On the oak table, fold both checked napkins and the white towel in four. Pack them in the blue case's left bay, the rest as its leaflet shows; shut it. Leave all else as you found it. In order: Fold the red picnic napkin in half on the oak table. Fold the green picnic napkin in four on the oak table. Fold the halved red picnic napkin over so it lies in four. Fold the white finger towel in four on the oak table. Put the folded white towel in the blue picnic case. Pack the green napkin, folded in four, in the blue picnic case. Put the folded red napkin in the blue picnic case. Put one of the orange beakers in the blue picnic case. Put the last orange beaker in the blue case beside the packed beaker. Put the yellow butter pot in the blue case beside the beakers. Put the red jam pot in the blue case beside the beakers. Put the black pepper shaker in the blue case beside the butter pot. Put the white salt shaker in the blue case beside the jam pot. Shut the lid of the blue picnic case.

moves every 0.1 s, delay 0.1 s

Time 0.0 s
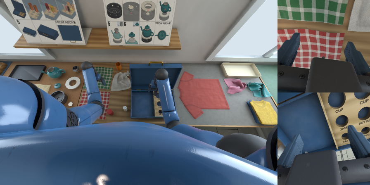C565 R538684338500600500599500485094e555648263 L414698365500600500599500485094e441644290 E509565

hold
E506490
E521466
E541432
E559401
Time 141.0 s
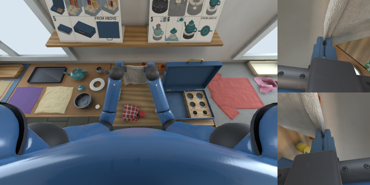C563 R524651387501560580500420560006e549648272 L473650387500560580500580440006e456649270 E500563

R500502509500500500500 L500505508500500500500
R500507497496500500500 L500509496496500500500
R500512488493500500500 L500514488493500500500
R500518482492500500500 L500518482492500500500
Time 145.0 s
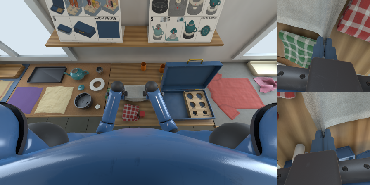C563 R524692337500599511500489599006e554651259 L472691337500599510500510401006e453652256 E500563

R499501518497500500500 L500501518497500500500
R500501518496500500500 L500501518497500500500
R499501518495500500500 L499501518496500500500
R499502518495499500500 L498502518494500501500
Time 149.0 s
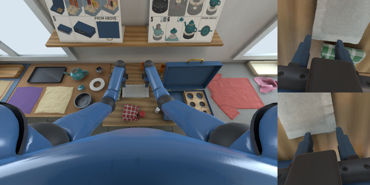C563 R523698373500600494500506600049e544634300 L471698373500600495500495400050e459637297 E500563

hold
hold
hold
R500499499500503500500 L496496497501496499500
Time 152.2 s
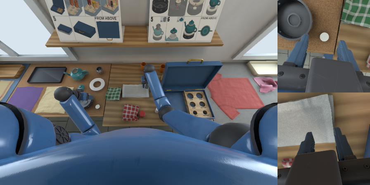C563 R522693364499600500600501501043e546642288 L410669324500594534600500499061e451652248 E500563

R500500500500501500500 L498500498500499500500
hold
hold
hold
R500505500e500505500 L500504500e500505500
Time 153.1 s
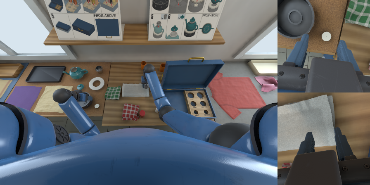C563 R522694363499600500600501501043e546642288 L410670324500594534600500500061e451652247 E500563

R500516500e500520500 L500516500e499520502
R500508500e500512500 L500508500e499512502
hold
hold
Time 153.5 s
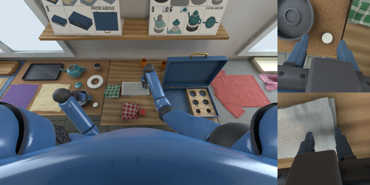C563 R522693364499600500600501501043e546642288 L410668324500594534600500500061e451652247 E500563

hold
hold
R501502499
R502504499500500501500
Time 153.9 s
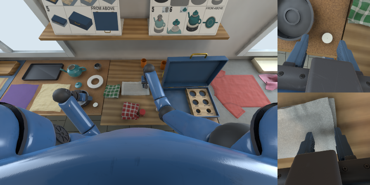C563 R522694363499600500600501501043e546642288 L410669324500594534600500500061e451652247 E500563

R502506499500501503500
R503507499500501503500
R502508500500500503500
R501508500
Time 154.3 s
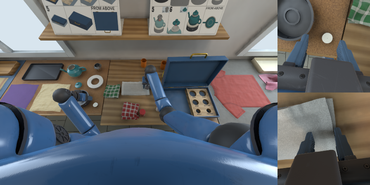C563 R523697363495600500600505500043e547643287 L410669324500594534600500500061e451652248 E500563

R500507500
R500505500
R500502500500500500497
hold
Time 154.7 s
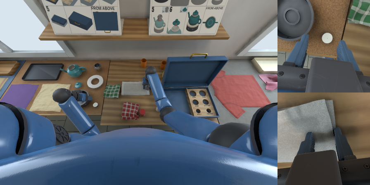C563 R523699363495600500600505500043e548643287 L410669324500594534600500500061e451652248 E500563

hold
R500500500501500500509
hold
R500501500500500500500
hold
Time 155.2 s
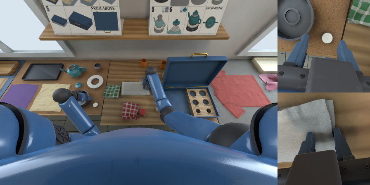C563 R523699363495600500600505500040e548643286 L410669324500594534600500500061e451652247 E500563

R500500500
hold
hold
R500502500
R500504500
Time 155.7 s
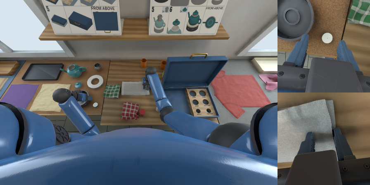C563 R523699363495600500600505500042e548643286 L410669324500594534600500500061e451652248 E500563

hold
R500503500
R500504500
R500504500
R500505500
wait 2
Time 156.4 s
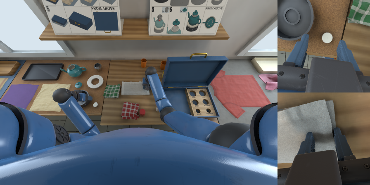C563 R523700364494600500600506500042e548643287 L410669324500594534600500500061e451652248 E500563

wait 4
R499504500500500500495
R498504500
R497505500499500500490
R497504500499500501490
R497504499500500501490
R498505499500500501497
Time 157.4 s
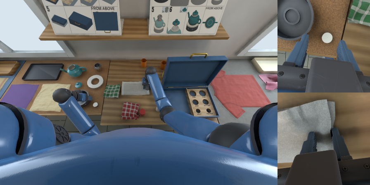C563 R522700364493600500600507500032e548643287 L410669324500594534600500500061e451652248 E500563

R498505499500500501492
R498505499
R498505499499500501496
R497505499
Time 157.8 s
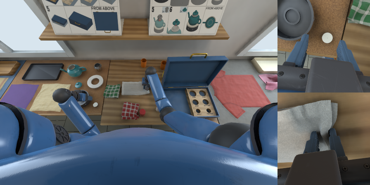C563 R521700364492600501600508500022e548643287 L410669324500594534600500500061e451652248 E500563

R498505499499500501496
R497505499500500502500
R497504499500500502491
R496504499499500502491
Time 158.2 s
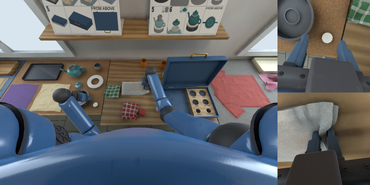C563 R519700364489599501599511500013e548643287 L410669324500594534600500500061e451652248 E500563

R496505499499500501493
R498505499500500501494
R499505499500500500495
R499505499499500500495
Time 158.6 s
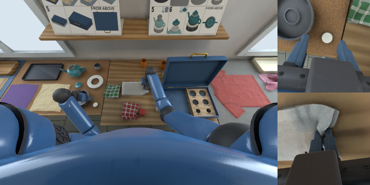C563 R519700364487599501599513500009e548643287 L410669324500594534600500500061e451652248 E500563

R499505499499500500495
L500500501
hold
hold
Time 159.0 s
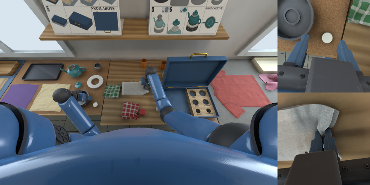C563 R519700364487599500599513500008e548643287 L410669324500594534600500500061e451652248 E500563

hold
R499500499500500499500
R498495498501500497500
R496489499502500496500
R494484499503500495500
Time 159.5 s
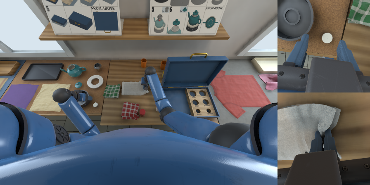C563 R518697363491600502600509500007e547643285 L410669324500594534600500500061e451652247 E500563

R492481499503500494500
R490481499503500494500
R488483501503500494500
R487485501503500494500
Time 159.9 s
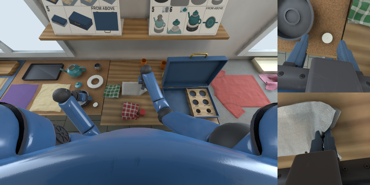C563 R514689363499600507600501500007e543642286 L410669324500594534600500500061e451652248 E500563

R485487500504500493500
R484490499504500493500
R482491500503500494500
R481492500503501494500
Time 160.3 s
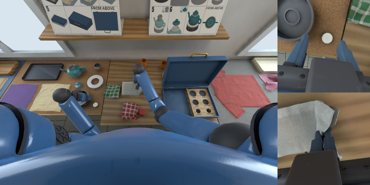C563 R507684363509599512600491500007e538641286 L410669324500594534600500500061e451652248 E500563

R480494500503501494500
R480497500503500494500
R480499500503500494500
R480501499502500494500
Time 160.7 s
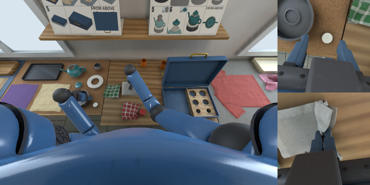C563 R498683363518597517598482498007e531638288 L410669324500594534600500500061e451652247 E500563

R479502500501500494500
R480504500500501494500
R481506500500501494500
R482507500500500494500
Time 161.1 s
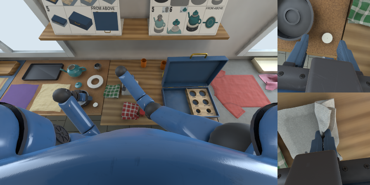C563 R489685363527595517596473497007e523633291 L410669324500594534600500500061e451652247 E500563

R483509500500500494500
R484511500499501493500
R486513500499501493500
R487514500499500494500
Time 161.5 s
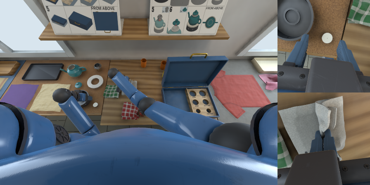C563 R482690363537592516593463497007e514624296 L410669324500594534600500500061e451652248 E500563

R490513500499500495500
R494510499500500496500
hold
R500502499
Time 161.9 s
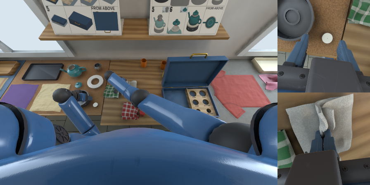C563 R479694363542589515591458497007e507614300 L410669324500594534600500500061e451652247 E500563

hold
hold
R500497500500501500508
R499495501500501500536
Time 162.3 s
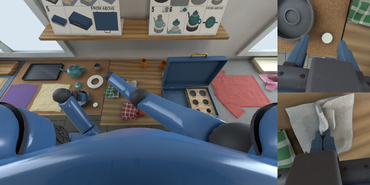C563 R479694363542589515591458497007e507614300 L410669324500594534600500500061e451652247 E500563

R496495501500500503500
R493495500499499507526
R489497499499499510500
R485497500500499512500
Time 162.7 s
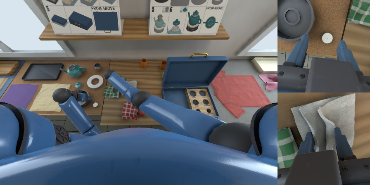C563 R476692363533593515594467498043e510619298 L410669324500594534600500500061e451652247 E500563

R487497500500499512500
R492496500500500511500
R497494500500500509500
R500490499500499507500
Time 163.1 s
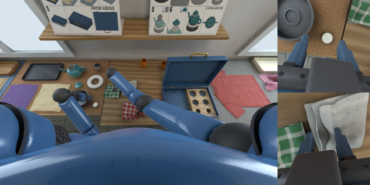C563 R472689363516598515599484498043e515625295 L410669324500594534600500500061e451652247 E500563

R501486498500499506500
R501484497500500506500
R501485498500500505500
R501488498500500503500
